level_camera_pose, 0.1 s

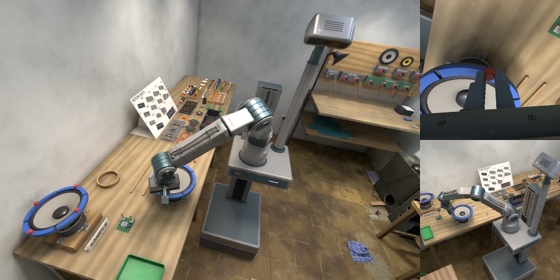R -118 695 498, -6 98 19, -96 0 -29, 12. Base. Camera 848, 6 62 79, 99 -10 0
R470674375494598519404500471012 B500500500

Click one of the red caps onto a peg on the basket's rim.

R470672379494598520404500471000
